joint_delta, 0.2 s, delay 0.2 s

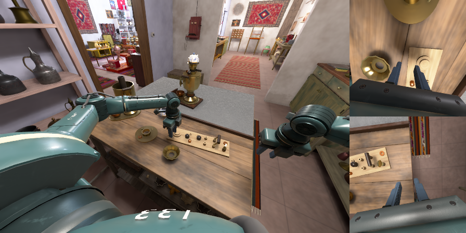R joints 93 37 -97 103 79 -77 -121, 503 -127 170, 25 4 -97, 15 -99 0, 33. L joints 73 50 -84 89 79 -83 -50, 498 280 73, 0 0 -100, 100 1 0, 33. Torso joints 400. Base. Head 30 38. Camera 104 43 551, 68 39 -62, 49 -87 0

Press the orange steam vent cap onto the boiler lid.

L511378497421491487380500 B500500500
